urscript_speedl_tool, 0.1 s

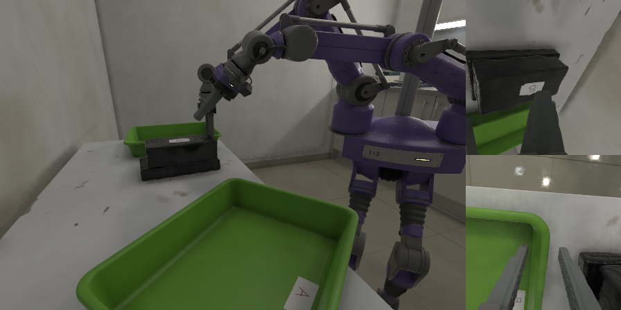R -92 250 901, 0 100 0, 30 0 -95, 42. L -98 122 668, -67 74 10, -63 -49 -61, 0. Camera 313, 0 34 94, 100 1 0

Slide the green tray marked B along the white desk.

speedl(in_tool([0.000, 0.000, 0.000, 0.00, 0.00, 0.00]), a=5) # right
rq_move(121) # right
speedl(in_tool([0.000, 0.000, 0.000, 0.00, 0.00, 0.00]), a=5) # left
rq_move(254) # left
